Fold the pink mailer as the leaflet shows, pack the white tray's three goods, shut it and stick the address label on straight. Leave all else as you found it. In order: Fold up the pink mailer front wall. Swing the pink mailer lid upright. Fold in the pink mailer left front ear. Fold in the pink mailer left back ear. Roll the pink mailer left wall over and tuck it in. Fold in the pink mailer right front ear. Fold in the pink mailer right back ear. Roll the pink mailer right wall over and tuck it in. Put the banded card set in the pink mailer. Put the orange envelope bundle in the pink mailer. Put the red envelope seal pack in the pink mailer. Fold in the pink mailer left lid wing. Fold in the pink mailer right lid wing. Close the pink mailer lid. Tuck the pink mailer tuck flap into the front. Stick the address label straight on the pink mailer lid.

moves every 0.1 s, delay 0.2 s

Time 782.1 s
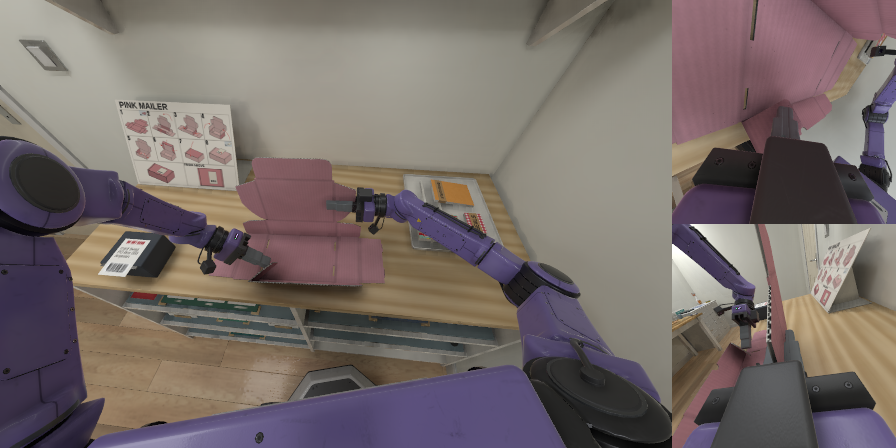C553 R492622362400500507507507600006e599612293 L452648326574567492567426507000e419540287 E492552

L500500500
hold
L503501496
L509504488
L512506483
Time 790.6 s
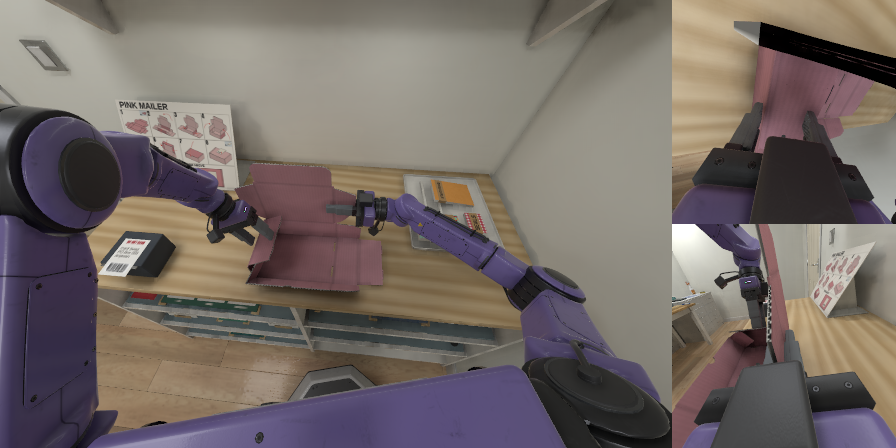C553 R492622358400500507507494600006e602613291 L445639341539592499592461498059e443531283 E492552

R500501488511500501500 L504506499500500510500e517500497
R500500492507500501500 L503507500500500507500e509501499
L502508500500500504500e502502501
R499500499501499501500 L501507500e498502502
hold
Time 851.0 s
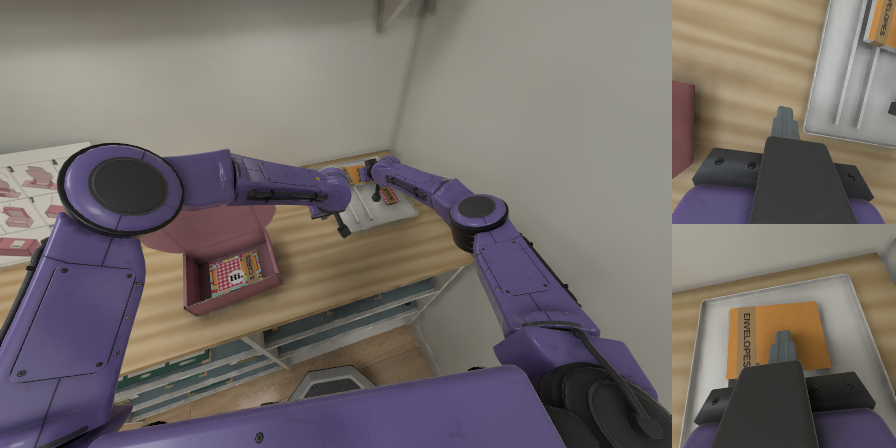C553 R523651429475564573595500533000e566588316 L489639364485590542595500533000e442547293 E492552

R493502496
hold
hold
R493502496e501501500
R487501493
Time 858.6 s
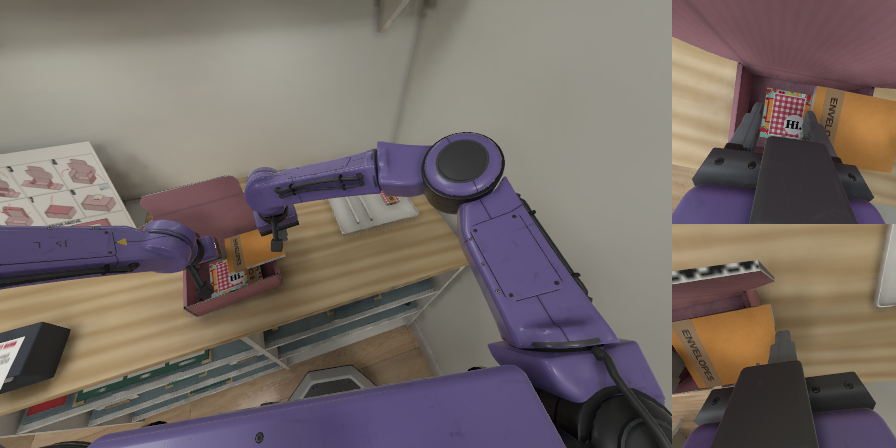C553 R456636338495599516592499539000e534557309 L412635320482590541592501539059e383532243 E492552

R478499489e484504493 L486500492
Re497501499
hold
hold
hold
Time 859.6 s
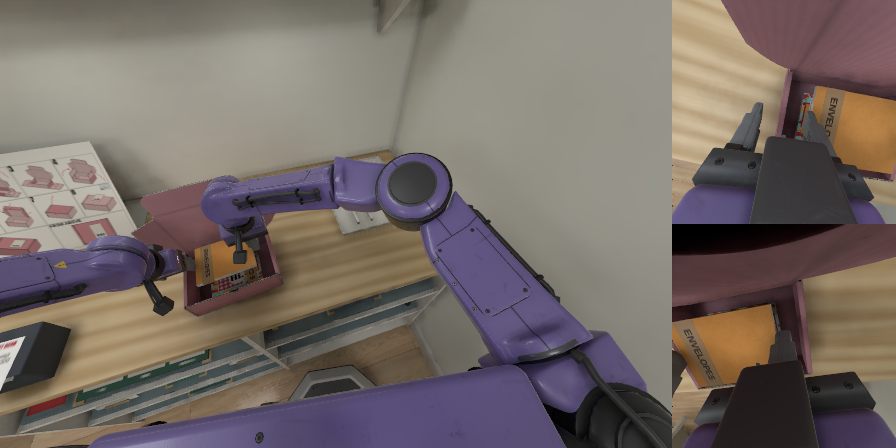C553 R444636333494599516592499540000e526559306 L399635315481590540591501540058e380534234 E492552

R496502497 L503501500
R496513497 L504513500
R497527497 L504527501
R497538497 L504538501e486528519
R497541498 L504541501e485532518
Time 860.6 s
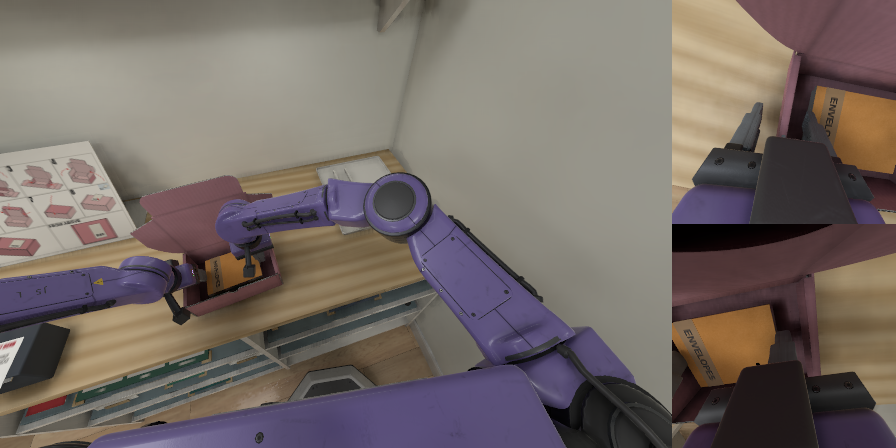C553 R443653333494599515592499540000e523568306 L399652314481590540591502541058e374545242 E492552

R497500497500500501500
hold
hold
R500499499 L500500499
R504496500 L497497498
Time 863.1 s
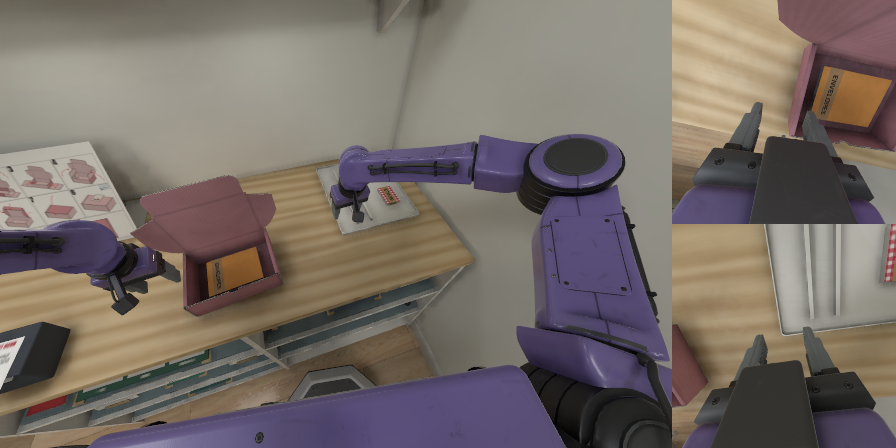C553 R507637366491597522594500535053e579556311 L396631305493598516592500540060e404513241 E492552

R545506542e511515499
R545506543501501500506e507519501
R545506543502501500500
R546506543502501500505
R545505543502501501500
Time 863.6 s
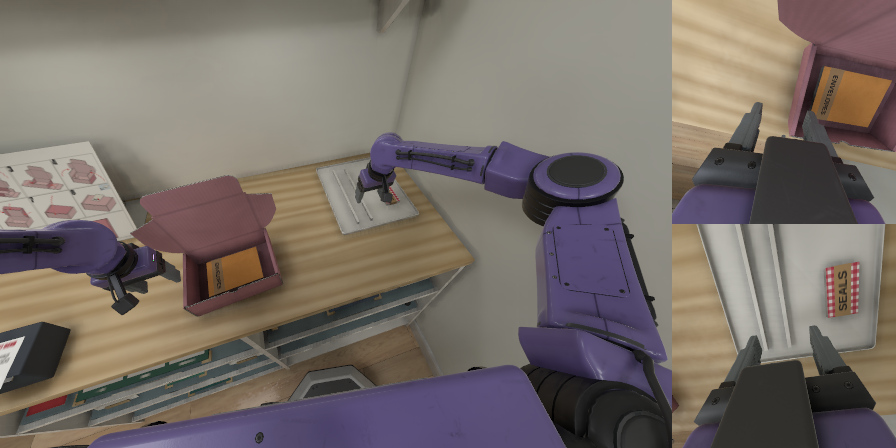C553 R528640386492597524595500533070e585563311 L396631305493598516592500540060e404514241 E492552

R544505542
R533504532502501500500
R517503517
R504500505501501500500
hold
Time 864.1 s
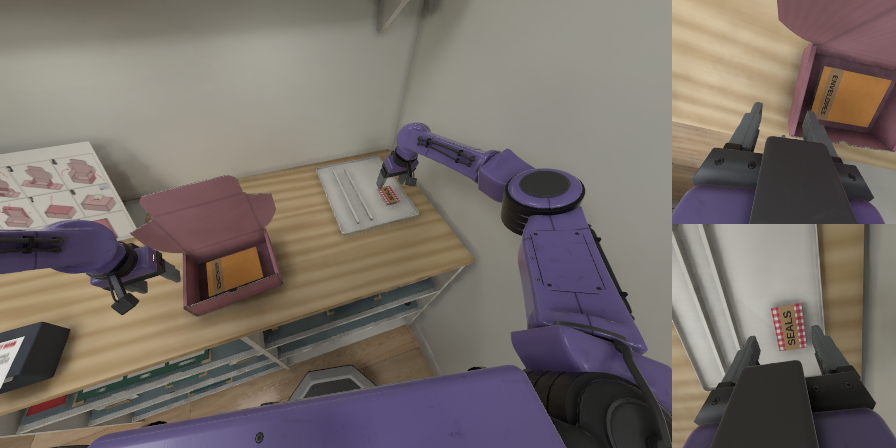C553 R548642405491596525595501531075e581572314 L396631305493598516592500540060e404513241 E492552

R499499500
hold
hold
R498519500
R496536499500501500500e493520502 Le500500500
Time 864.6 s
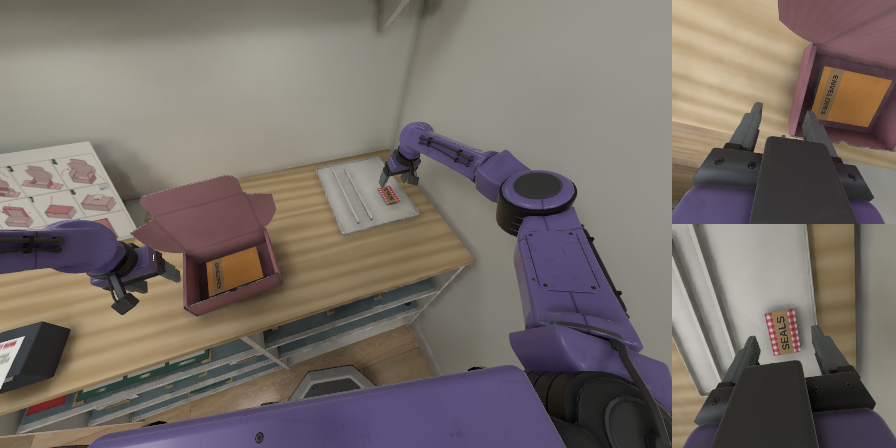C553 R549642406491596526595500531075e580572314 L396631305493598516592500540060e404514241 E492552

R496543498
R497534499
R499520500
hold
R500501500
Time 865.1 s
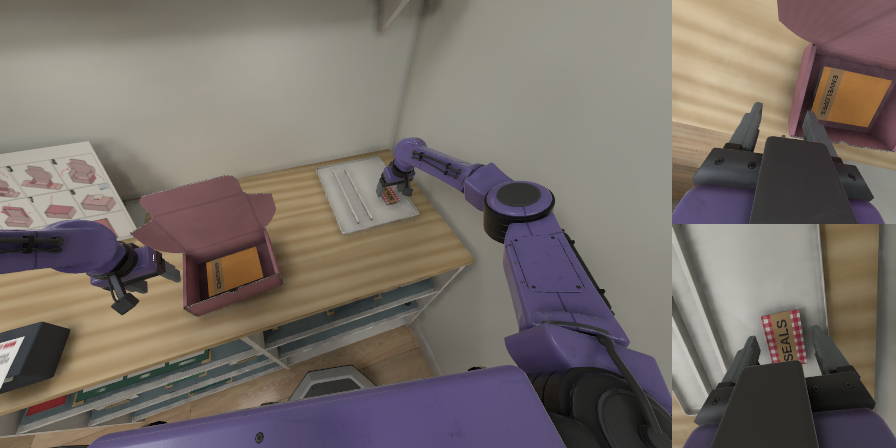C553 R548656406491596526595501530075e577580315 L396631305493598516592500540060e404513241 E492552

hold
R500500500500500500475
hold
hold
hold
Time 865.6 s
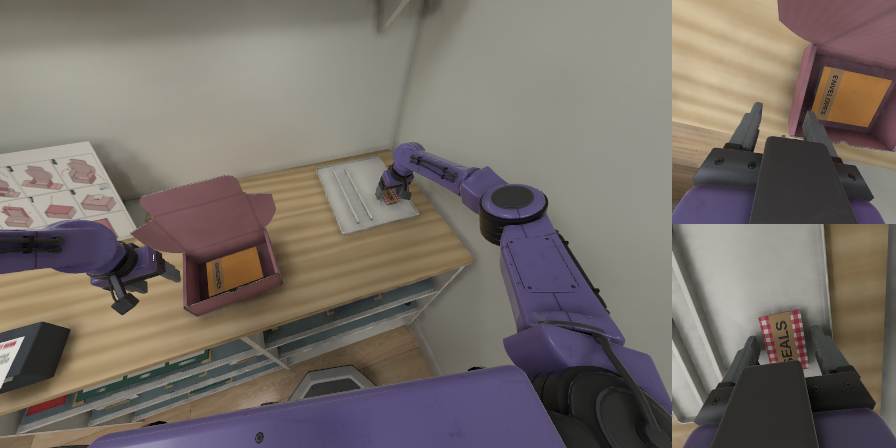C553 R548657406491596526595500530073e577580315 L396631305493598516592500540060e404513241 E492552

hold
R500499500500500500495
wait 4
R501500500
hold
hold
hold
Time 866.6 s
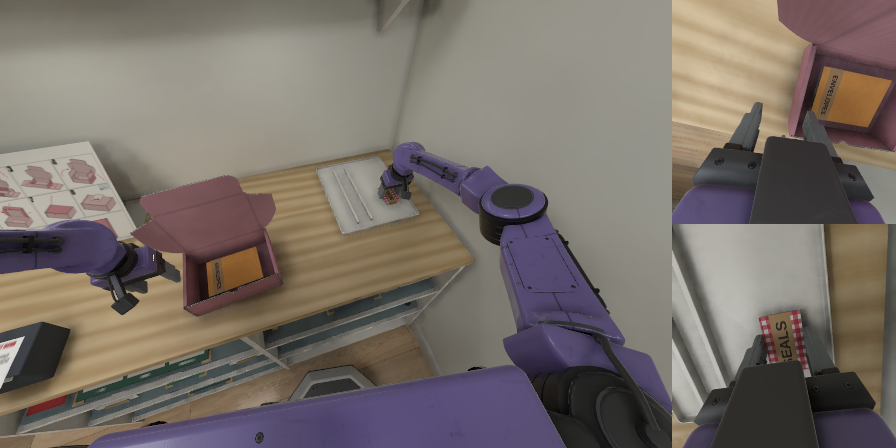C553 R548657406491596526595501530053e576580315 L396631305493598516592500540060e404513241 E492552

R500482499
R498465498
R492456493
R484464486e513476495
R472476476500499500500e513478495
R463486469e511481495
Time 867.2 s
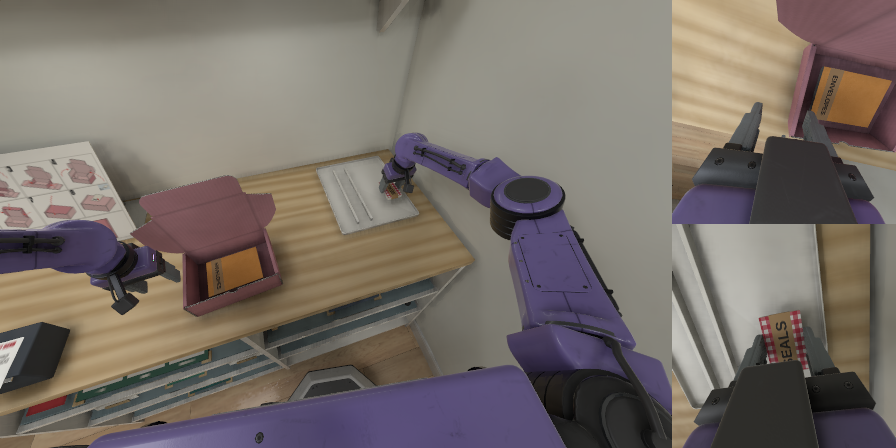C553 R547648405491596526596500530053e579574314 L396631305493598516592500540060e404513241 E492552

R456493463e506482496
R453494461499499500500e501484497
R452495460499498500500
R452495460
R452496460
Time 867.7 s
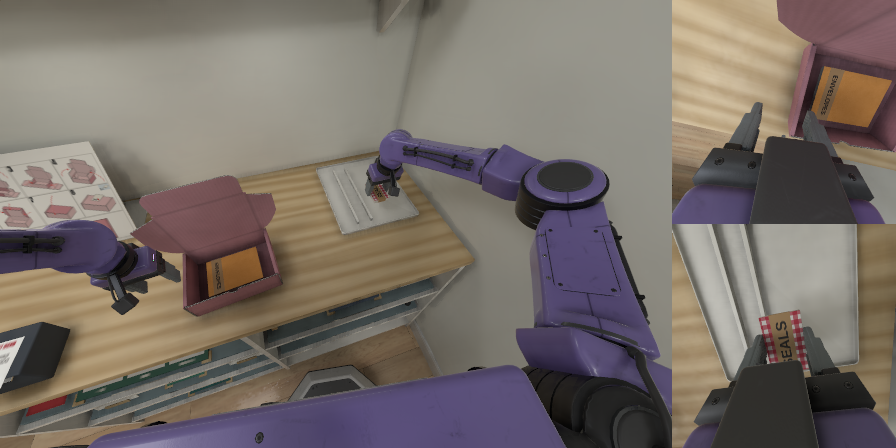C553 R531640392491596527595500530053e584565312 L396631305493598516592500540060e404514241 E492552

R453496460500499500500e486486501
R452495460e483488502
R453495460499498500500e480489502
R453495461e476487502
R453496460e473489502
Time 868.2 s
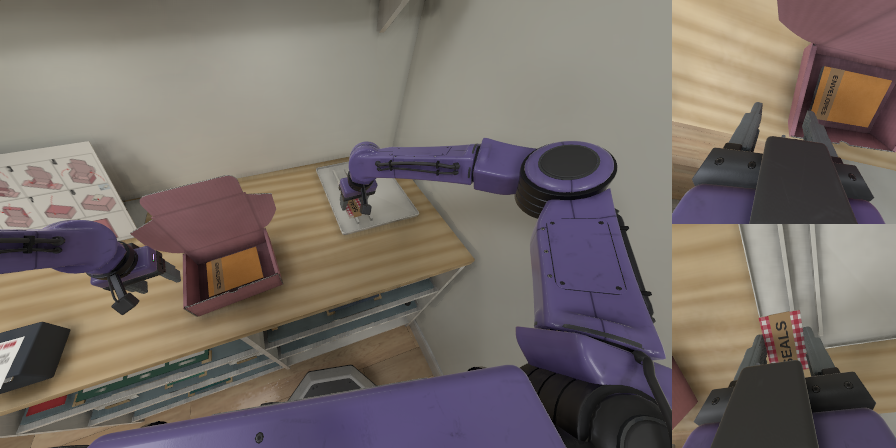C553 R509638373491596527595500532053e578558312 L396631305493598516592500540060e404514241 E492552

R452495460500499500500
R452495461
R452495462500498500500e466490499
R452496463e464493498
R451497465500498501500e461498498
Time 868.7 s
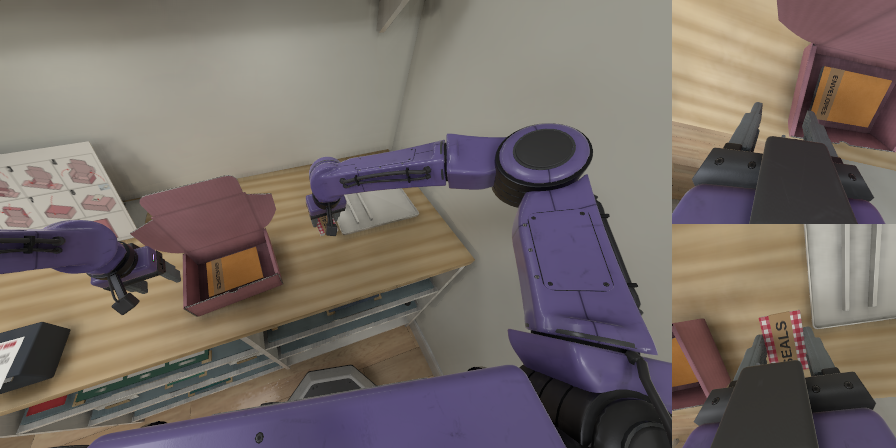C553 R488636355491596526594500534053e565552312 L396631305493598516592501540060e404513241 E492552

R448497469e458500496
R446498472500498501500e455503494
R444499475500498500500e452506492
R443500477500497500500e451509489
R442499479e450514487
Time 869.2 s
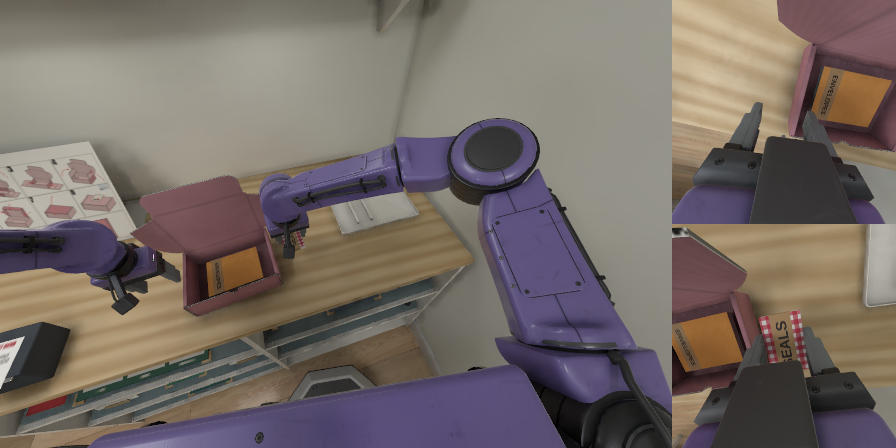C553 R465635340490596526593500536053e547551311 L396631305493598516592501540060e404513241 E492552

R442499479500497501500
R446499480
R463499486
R482500494501499501500
hold
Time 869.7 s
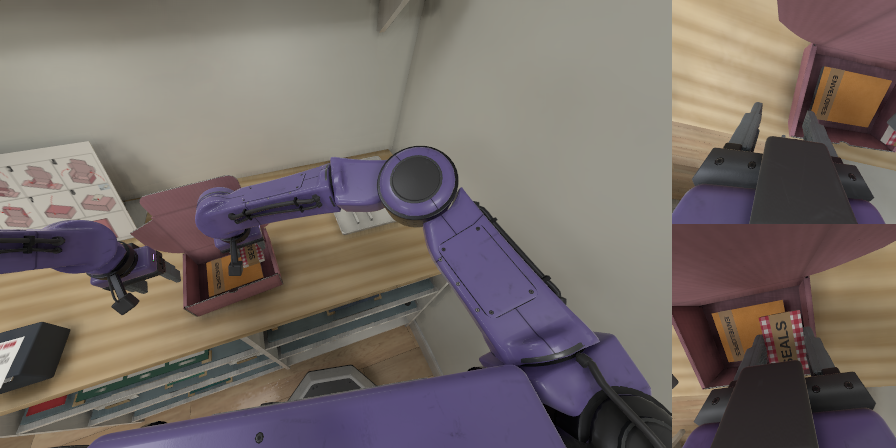C553 R439635329490596525592500540053e524556304 L396631305493598516592501540060e404513241 E492552

hold
hold
hold
hold
R500514500 L498498498499494494500e501499500
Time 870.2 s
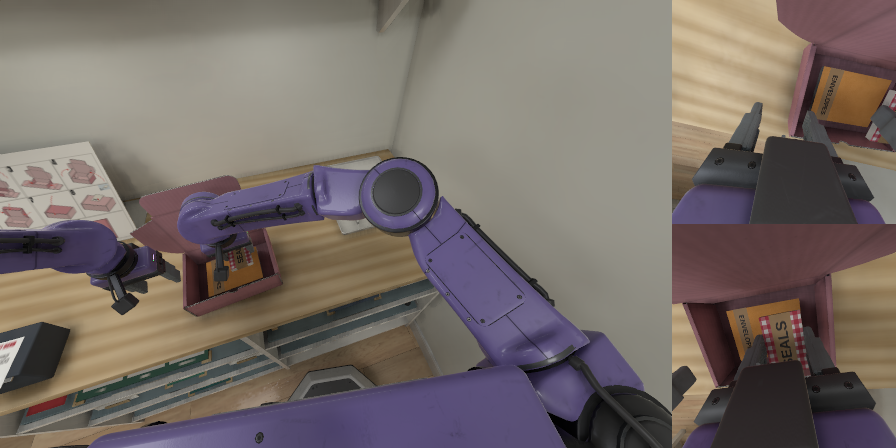C553 R434635328488596525591500540053e520558302 L396631305493598516592501540060e403513241 E492552

R501527500 L496495497498489489500e501499499
R501536500e496521503 L494494497498485486500e501499499
R500534501e498524504 L493494497498485485500e499501499
R500528500e499523504 L494494497497485485500e496502499
R500520499e500518503 L494493498497485485497e494503498
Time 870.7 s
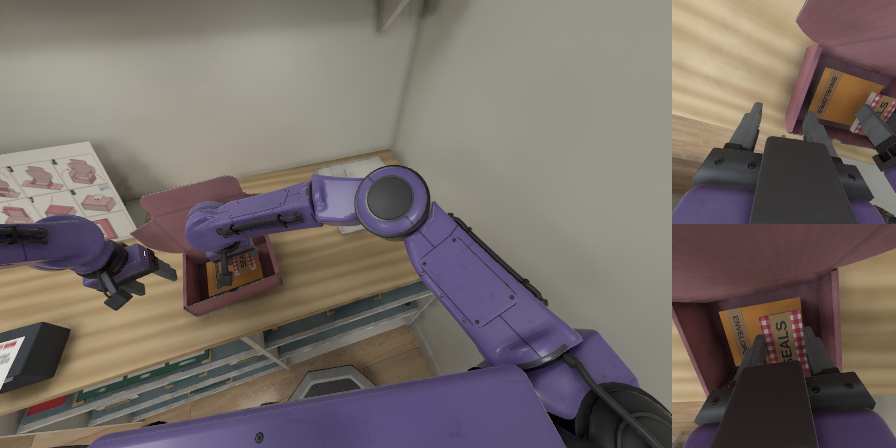C553 R434643328489596525591500540053e519562303 L394630304501599514586492550060e404513241 E492552

R501511499 L495492498498485485500e491505498
R501505500500500500517 L494493498498485485500e490505497
R500501500 L493493498498485485500e488506496
R500496500 L492494498497485485500e488507497
R500478500 L491494499497485485500e489507499
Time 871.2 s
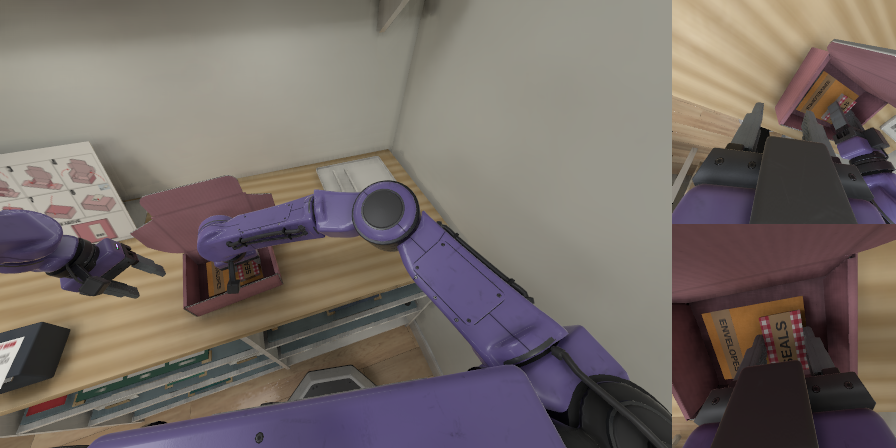C553 R434651328489596525591500540065e519569304 L392627303522597513568475569057e401515239 E492552

R502460501499500500491 L490494500497485485500e491507503
R511456503496500498500 L490493500497485485500e493506505
R522466505491500496476 L490493501498485486500e493506507
R535482508486500494500 L489493502498485486500e493507507
R542494510483500493494 L488494503498486485500e492508509
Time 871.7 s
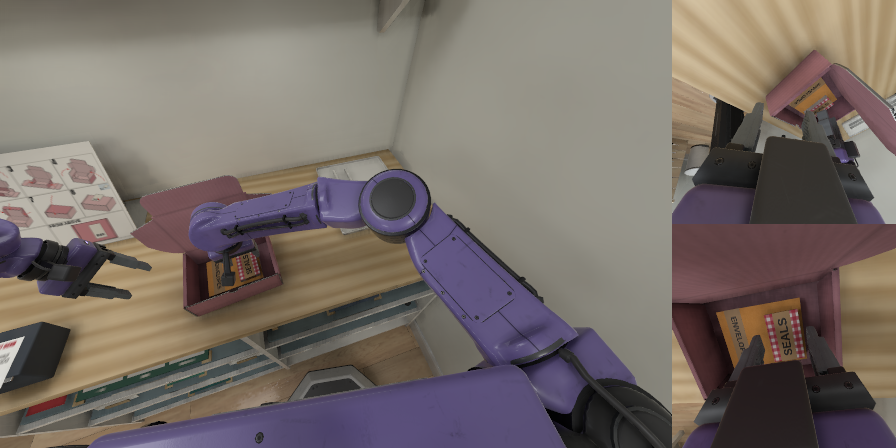C553 R435640328489597524591500540061e521563305 L387624302541590517542465584057e397518240 E492552

R539508510484500493500 L486494503497486485500e492510509
R530518508488500494500 L485494504497485485500e491510510
R517531504493500496500 L484495504497485485500e490511509
R508537501 L483494506498485485500e489512509
R502529499 L484495508498485485500e486514505
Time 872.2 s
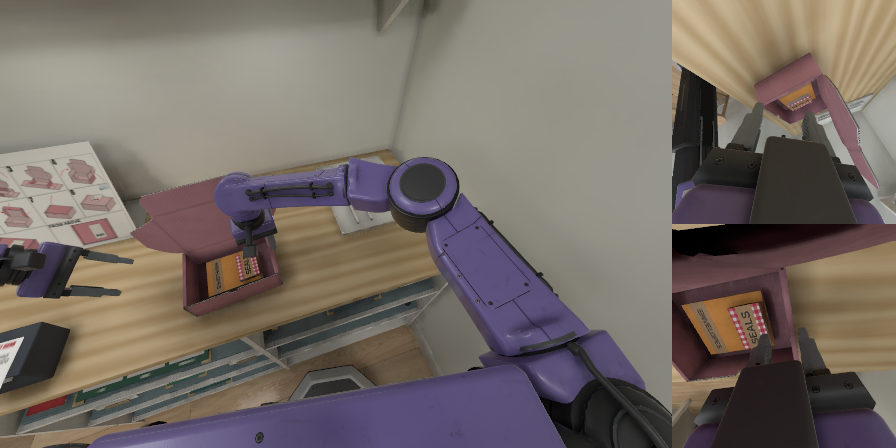C553 R450638332498600503591501540040e531564310 L381620303556579525513463592057e393521243 E492552

R500514500 L485494511498485486500
L487495512498485485500
R501500499500500500460 L488495513498485485500
L490496516498485485500
L491496519498485486500
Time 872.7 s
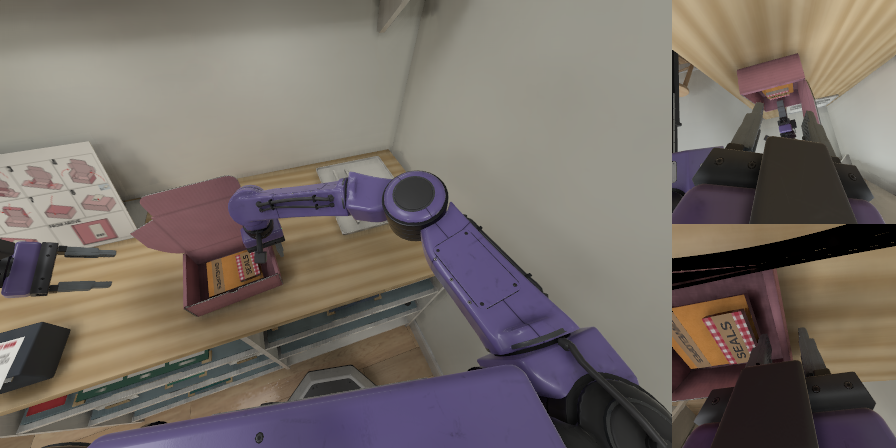C553 R453649332500600500591500540040e530570310 L374618307565566537482466593057e387528245 E492552

L492496522498485486500
L493496524498485485500
L493496526498484485500
L493497528498484485500
L493497530497485485500
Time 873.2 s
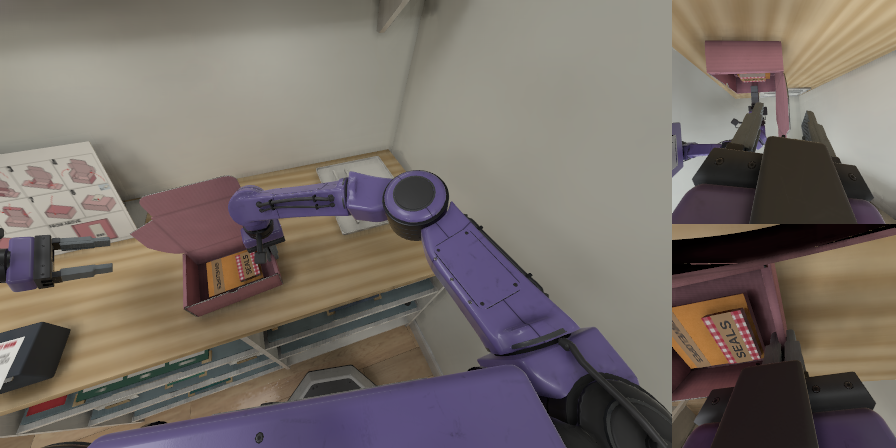C553 R453648332500600500592500540009e531570310 L370616318569550552452479585057e379537244 E492552

L494498531497485486500
L498498532498486487500
L505499532499487488500e499508509
L520501532499491492500
L532503530
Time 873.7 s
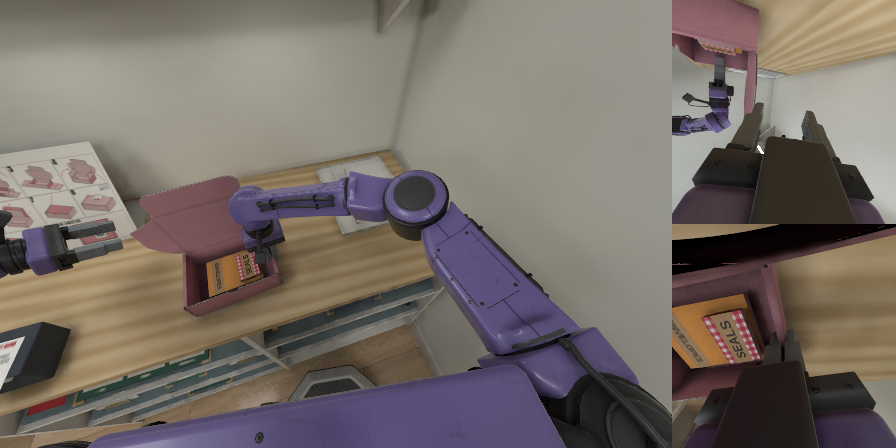C553 R453648332500600500591500540009e531570311 L367615331565537566430496572057e376544246 E492552

L528503521
hold
hold
hold
R500500500
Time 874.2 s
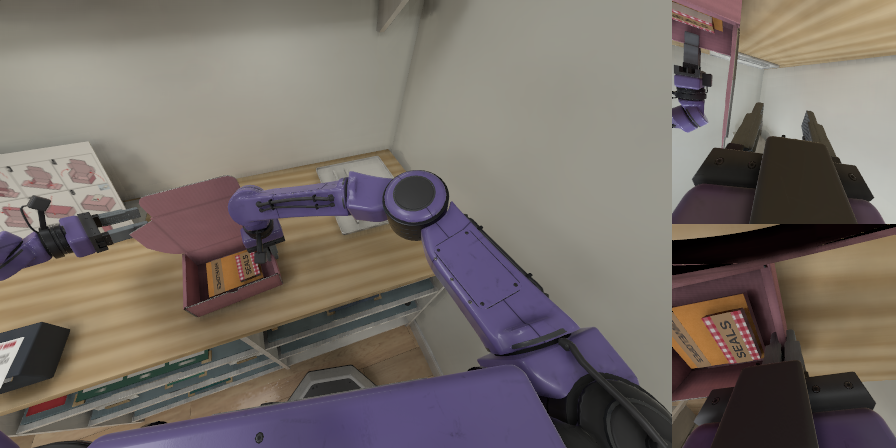C553 R453648332500600500591500540009e530570310 L376616341563534569426500567057e378543250 E492552

L501500498
L504500485500503500500
L507500471500506500500
L515499466500510500500
L522499471500513500500
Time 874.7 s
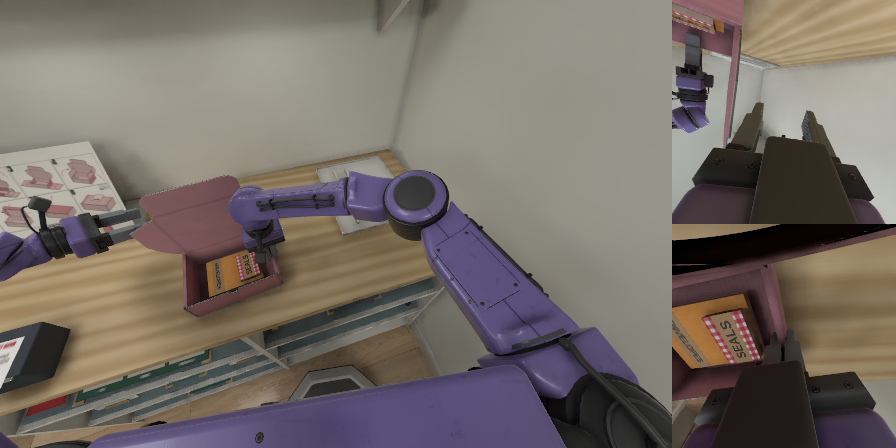C553 R453648332500600500591500541009e530570310 L377616338564535568427500569057e377541248 E492552

L529500481500515500500
L533500489500516500500e504498509
L536501498500516499500e505500515
L536500505500516499500
L533501512500515499500
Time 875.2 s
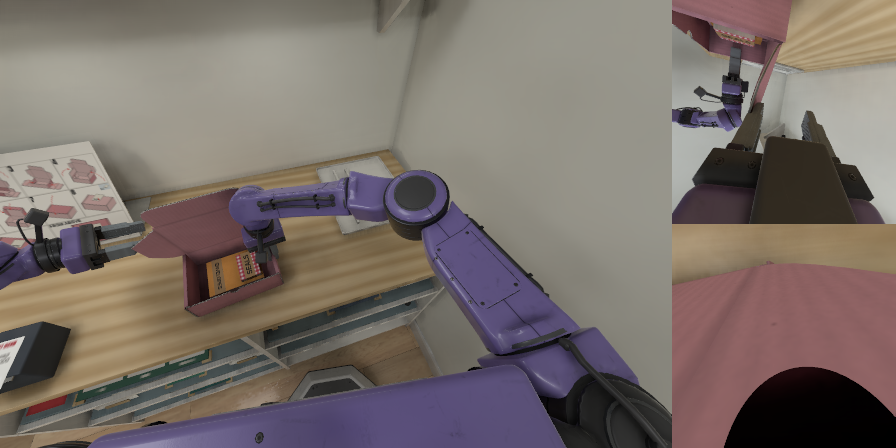C553 R453648333500600500591500541009e531570311 L386616328575535556441499580056e378540247 E492552

L528500517500514500500
L522501519500512500500
L517500518500510500486
L512500512500506500500
L509499505500503500473
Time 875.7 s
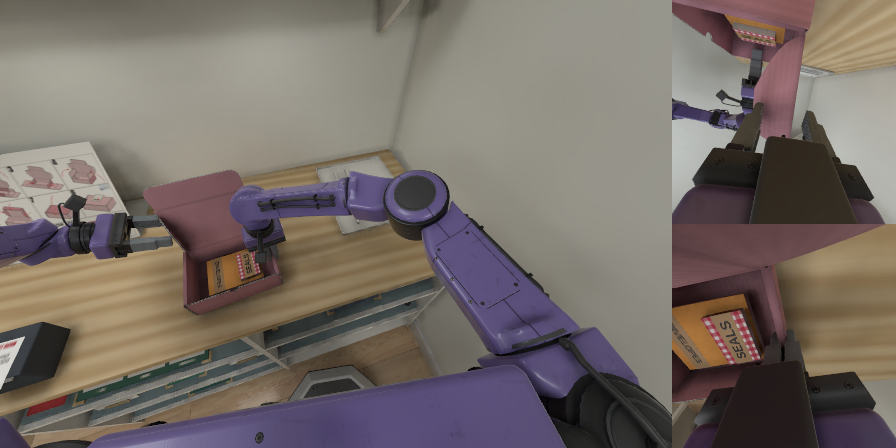C553 R453649333500600500592500539009e531570311 L399616333587534537461500592057e380543256 E492552

L507499499
L505500497
L504500498
hold
hold
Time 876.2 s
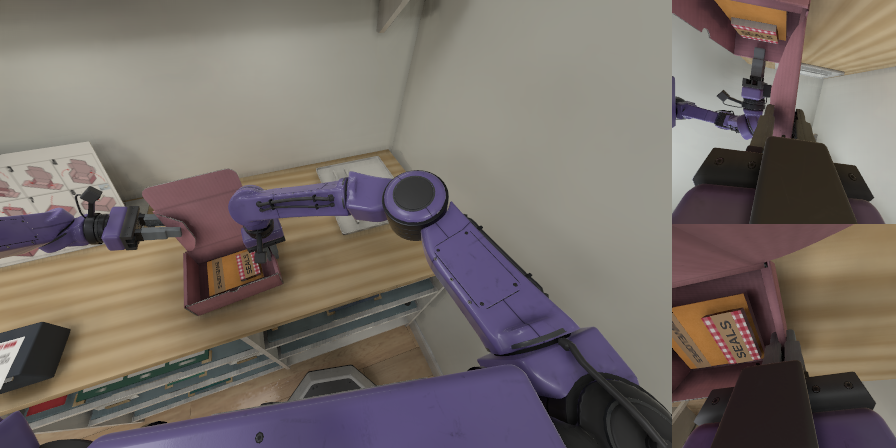C553 R453649333500600500592500540009e530570311 L403616335589534531467500594028e381544259 E492552

L500500500500499500490
L500500500500499500490
L500500500500500500490
hold
hold
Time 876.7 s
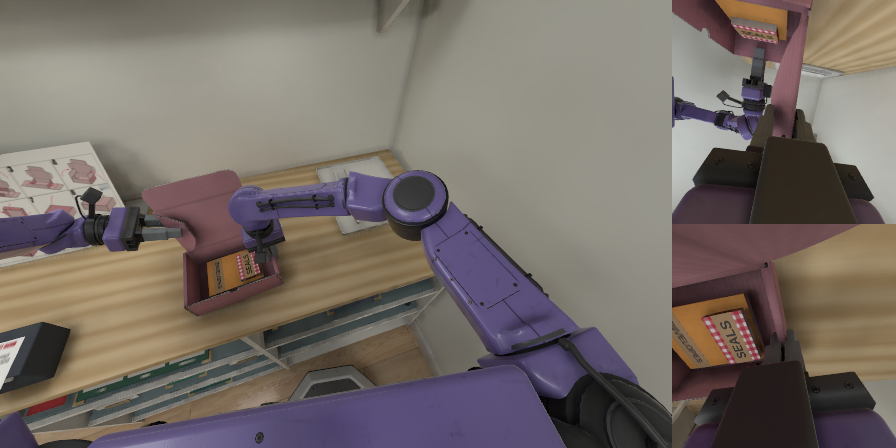C553 R453649333500600500592500540009e530570310 L403616335588534532466500594028e381544259 E492552

hold
L501500500500499500491
L501500500500499500491
L501500500500500500495
L501500501500500500495
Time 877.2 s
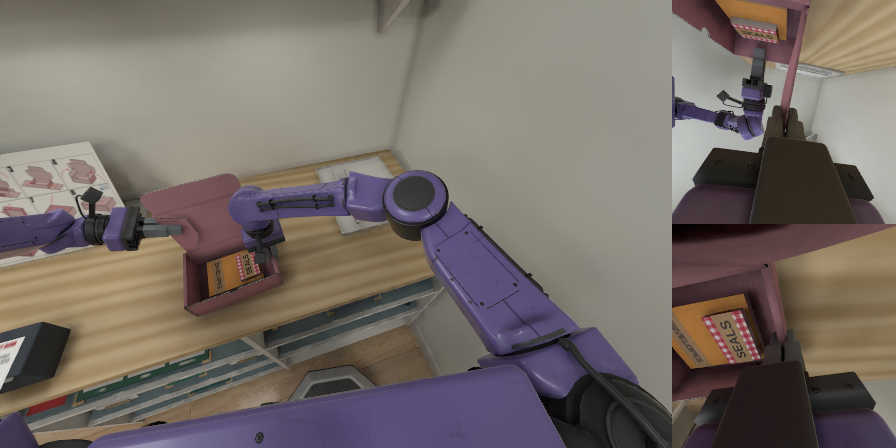C553 R453649332500600500592500540009e530570310 L403616335588534532466500594009e381544259 E492552

hold
hold
hold
R500500500500499500526
hold
R500500500 L500500500
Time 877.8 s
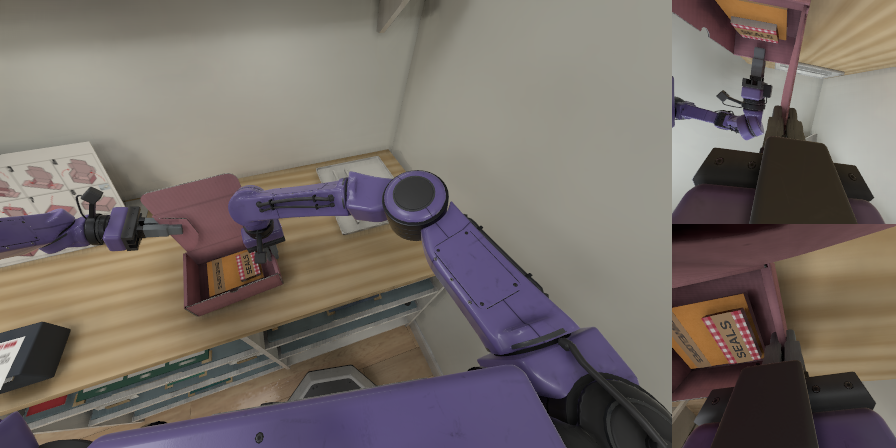C553 R453649333500600500592500540009e530570311 L403616335589534532466500594008e381544259 E492552

hold
R501489500
R501470501
R505458505499500504492e517480504
R512461511498500511500e537483510
R519472517497499517492e552495515
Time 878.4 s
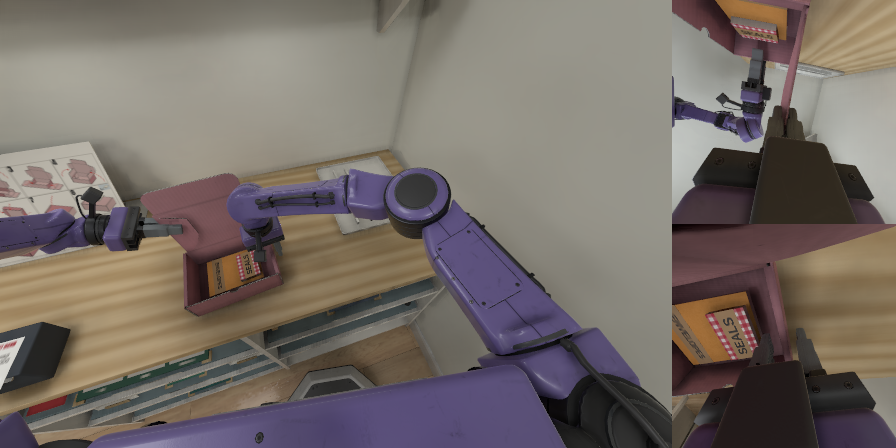C553 R453645332500600500591500541035e531568310 L403616335589534532466500594008e381544259 E492552

R523480521497499520500e560503514
R525484522497498521491
R526484522497498521500
R523484524497498521491
R518484527497498521500
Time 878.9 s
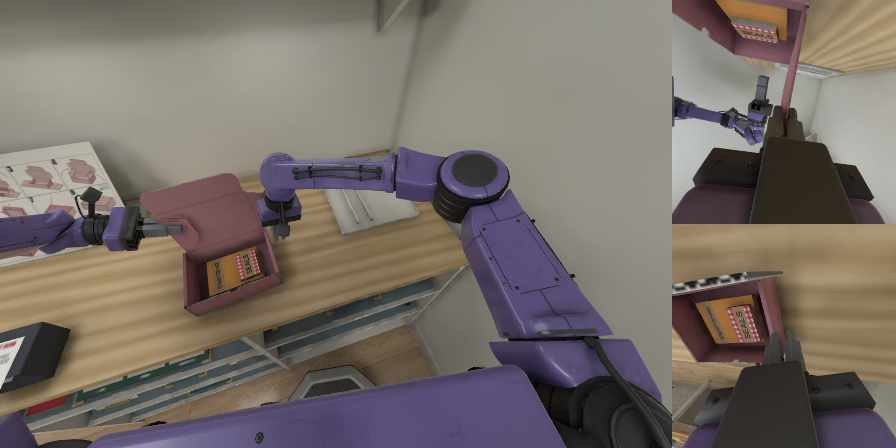C553 R460631340476597497588523542009e553565316 L403616335588534532466500594008e381544259 E492552

R510485531497498521500
R501486534497497521500e515528500
R492486538497497521500e498530501
R484486542497496521500e482530501
R477487541498496520500
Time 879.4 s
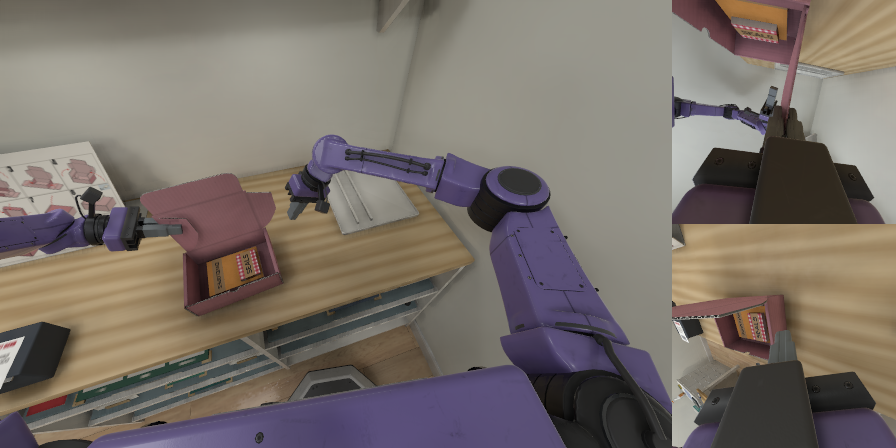C553 R467623354443582490571555543000e569576316 L403616335588534532466500594008e381544259 E492552

R471489534498497518500
R463493517499498514500
R455497495
R458500483
R473500485
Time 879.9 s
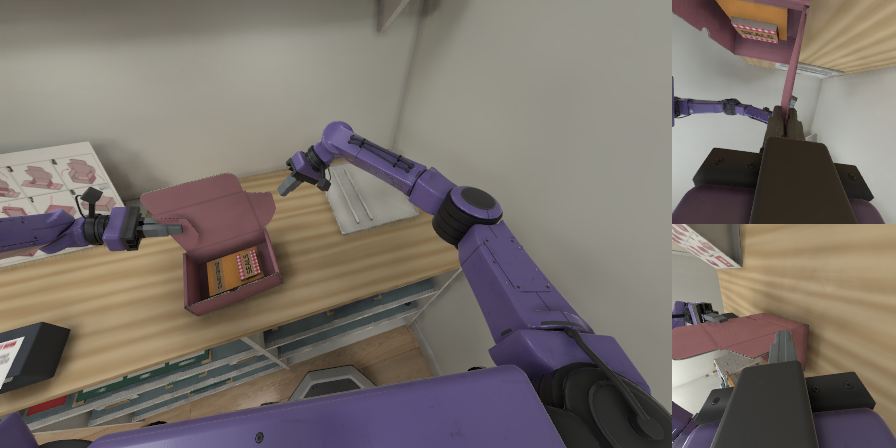C553 R457618369425564484553573544000e556584316 L403616335588534532466500594008e381544259 E492552

hold
R499500499
hold
hold
R509500489e520505501
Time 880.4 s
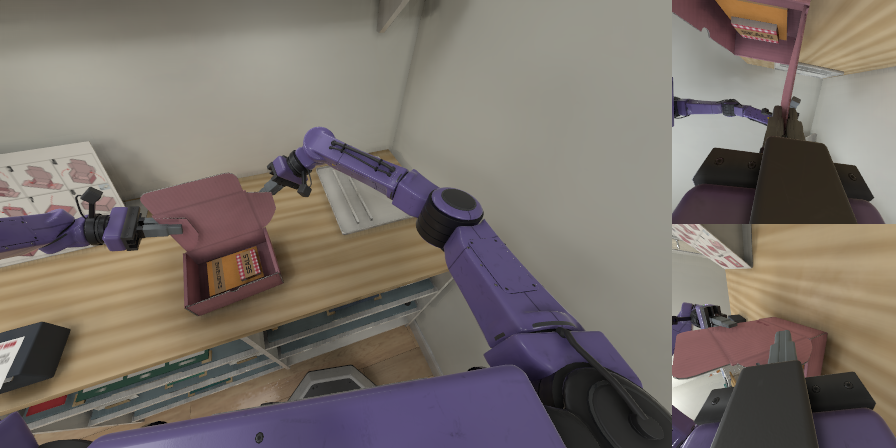C553 R446618364423562484551574544000e550583316 L403616335588534532466500594008e381544259 E492552

R518500479
R521500470
R515500467
R502500464
R491500463
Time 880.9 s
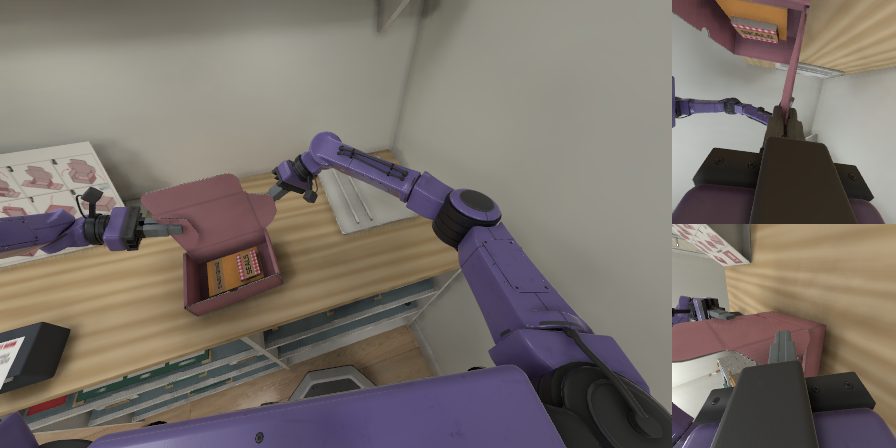C553 R451619358423562485551574544000e560585316 L403616335589534531467500594008e381544259 E492552

R482500467
R479500475e491500501
R483500485e489502501
R491501492 L500500502501497501500
R498503491 L502500498506497503500
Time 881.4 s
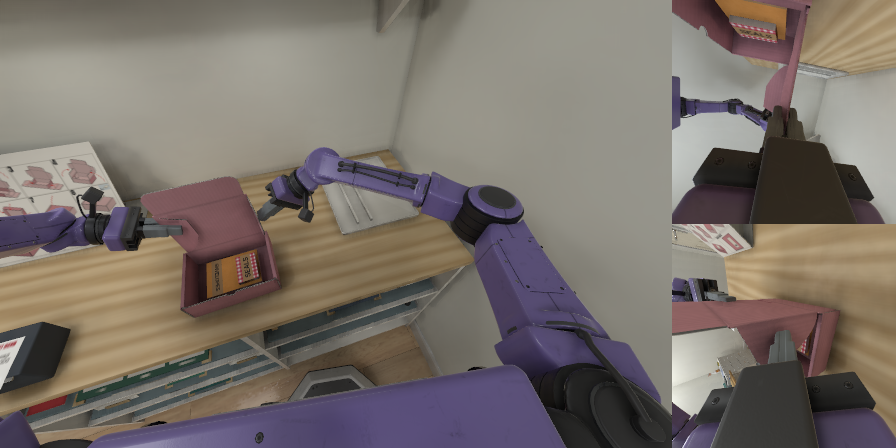C553 R448618344423562485551574544000e566582317 L403616335589534529469500595008e381544260 E492552

R502506487 L505501492512497506500
R504509485 L507502488517496508500
R504511485 L508503487518497508500e500484480
R504512486 L508504487518498508500e500487482
R504513487 L508505488518498508500
